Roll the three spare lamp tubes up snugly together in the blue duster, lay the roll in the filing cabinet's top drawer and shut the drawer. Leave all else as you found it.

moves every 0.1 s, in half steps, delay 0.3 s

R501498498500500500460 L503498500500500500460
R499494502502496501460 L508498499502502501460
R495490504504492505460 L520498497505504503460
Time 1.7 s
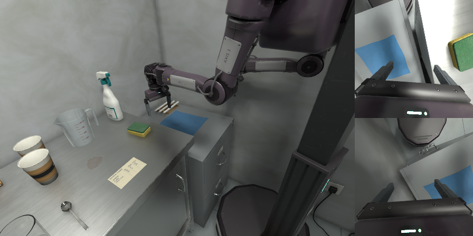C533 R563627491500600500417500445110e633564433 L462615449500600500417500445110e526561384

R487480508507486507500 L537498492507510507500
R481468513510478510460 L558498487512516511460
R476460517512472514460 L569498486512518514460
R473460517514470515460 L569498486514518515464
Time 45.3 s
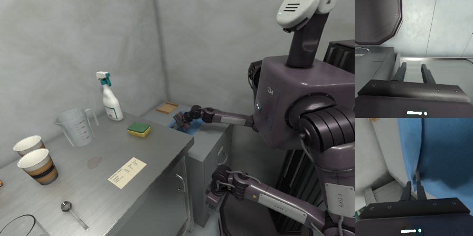C533 R470665477426563522555576465020e598645447 L517698358483598494441485420040e597639306

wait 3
R510492497
R518482496502500501540
R530470496502500501540
R534458504504500501540
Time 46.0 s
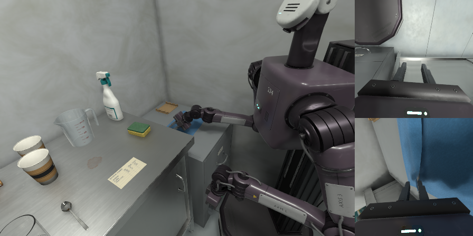C533 R470665477426563522555576465020e599645447 L517698358483598494441485420040e597639306

R520450534510500503540
R499444563518500506540
R490442576520500507540e475504521
R491444572518500506540
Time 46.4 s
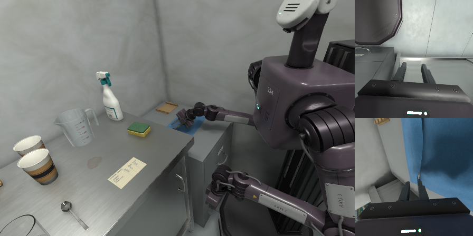C533 R476659477425562523554577467020e603644447 L517698358483598494441485420040e597639306

R494458553514502505540
R497472535509502504538
R500484517
hold
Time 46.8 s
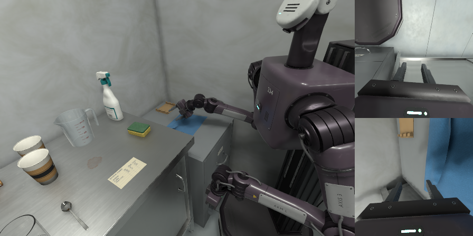C533 R474647492423556531551583478072e600645452 L517698358483598494441485420040e597639306

hold
hold
R500500497
R495500497500498500500 B499500498
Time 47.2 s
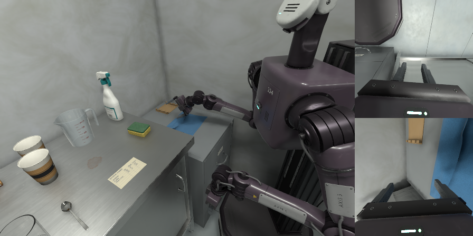C533 R474643497422553534549585481110e598645454 L517698358483598494441485420040e597639306

R489498495 B497501496
R484498491500498500500 B495502494
R479498488500496500500 B494502492
R472496487500496500500 B493503490
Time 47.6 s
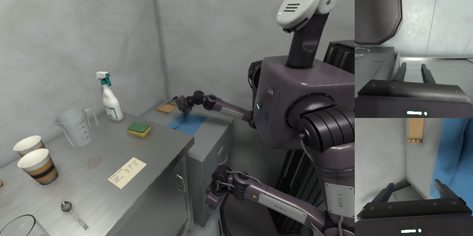C533 R473643497422553534550585481110e598645454 L517698359483598494441485421040e597639306

R468498487500496500500 B492503489
R463498483500494500500 B491504487
R460498481500494500500e463500503 B490504486
R455498477502494501500 B488504484
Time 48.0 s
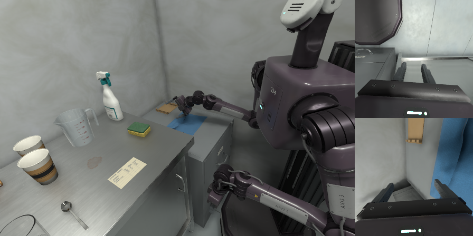C533 R473643496423553534550585481110e598645455 L519698360482598494439485422040e597639305

R451498475502492501500 B487504483
R450498477500492500500 B487505482
R446498476499492502500 B486506481
R443498474500492500500 B486506480
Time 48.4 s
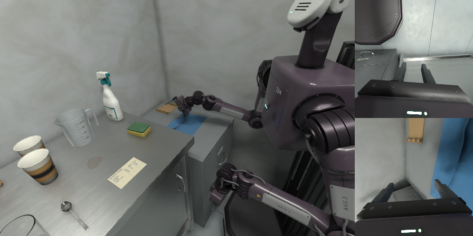C533 R473643496422553534550585481110e598645455 L522698361482598495436485425040e598639303

R442496471500492500500 B485506480
R441496473500490500500 B485506479
R441498473500490500500e448490497 B485506479
R441498473500492500500 B485505479
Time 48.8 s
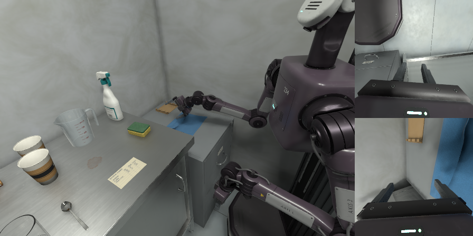C533 R473643496422553534550585481110e598643455 L527698363482598496431485430040e599639300

R440498470499492502500 B485505479
R443496474499492502500 B485506480
R444498475500492500500 B486506481
R447496474502492501500 B486505481
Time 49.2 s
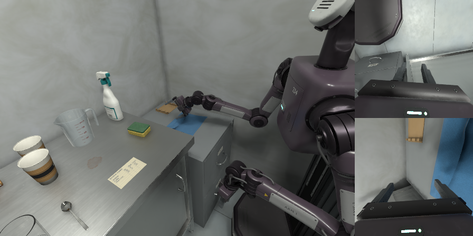C533 R473643496422553533550585481110e599640453 L533698365482598498426485434040e600639297

R450498474500492500500 B487505482
R453498479500492500500 B488505483
R456498479500494500500 B489504484
R460500481500494500500 B490504485
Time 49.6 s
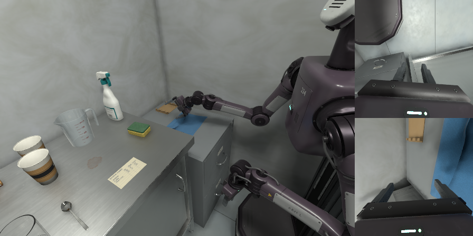C533 R473643496422553534550585481110e599638452 L537698366482598499423485438040e601639295

R464498484500494500500 B491504487
R470496486500496500500 B492503489
R475496487500496500500 B493502491
R483498490e481490492 B494502493
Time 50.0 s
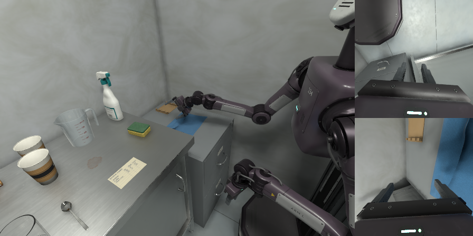C533 R472643496422553533550585481110e599634450 L540698367481598499420485442040e601639293

R487498494 B496502495
R492498494500498500500 B498501497
hold
R500500500
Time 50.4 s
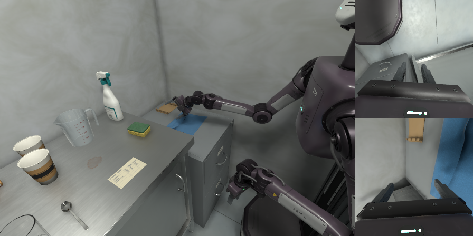C533 R473643495422554533550584481110e600631448 L543698368481598500418485444040e601639291

hold
hold
R498498506501498506500 L504500508503506500500
R494498515503496512500 L505504521506512502500
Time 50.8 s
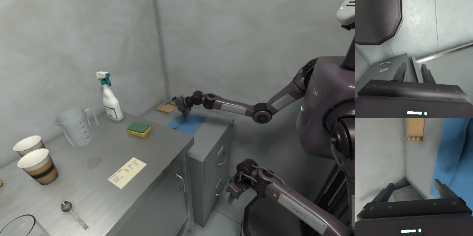C533 R472643495422554533550584481110e599630448 L543698368482598500418485444040e601639291

R487496528504494522500 L509506536509520501500
R482496536506492529500 L510508549513530502500
R481500540508492533500 L512510553514534505500
R483504542510496534500 L512510553514532505500
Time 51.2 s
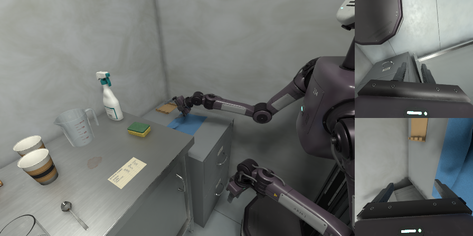C533 R471643498418548532545588484110e600630448 L543698371481598504415486449040e602639292

R482510539513502534500 L511510554515532506500
R483514537514504532500 L512510555516534509500
R487520532512506528500 L512508555516534509500
R495524524509506521500 L512508553516532509500
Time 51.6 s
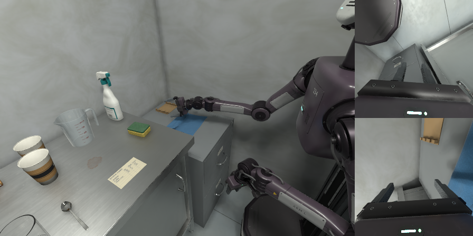C533 R466644507408524531522597491110e599629451 L546701383481596519405487470040e606640296

R514520500506504512500 L512508553515530510500
R534514480 L513508554515532513500
R552506466 L514508552515532513500
R562504461 L512508553515530513500
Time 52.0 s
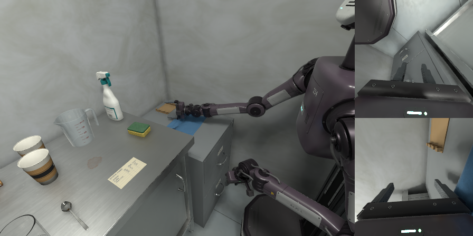C533 R464649513407504536504600499110e593623454 L548703395481592535402483493040e605641299

R566502459e567552457 L511508554516530516500
R563502459 L511508554516530516500
R562502458 L512508553516528516500
R563502459 L512508553516528519500
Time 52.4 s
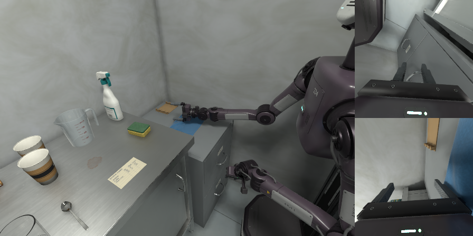C533 R477651505407503536503600499109e609636446 L551705409482584551406470517040e598642301

R563504459 L512506553516526519500
R559504461 L512506553516526519500e484506523
R546504469 L512506553517526522500
R531504480 L512506553515524523500
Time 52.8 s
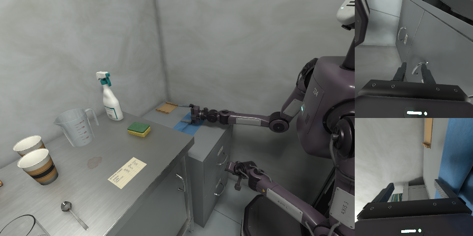C533 R489650498407503536503600499109e620642440 L553707419483576562415457530040e594643303

R515502489 L511506550515524523500
L512506548515522520500
L509504536511516515500
L505502523508510513500
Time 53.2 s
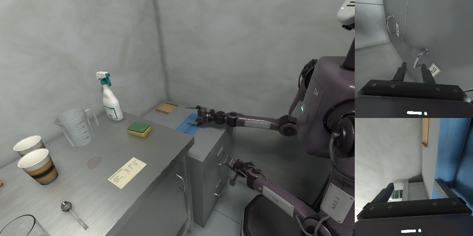C533 R498651492407503536503600499109e631645435 L555709431485566574431440539040e590644308

L505500511
hold
hold
hold
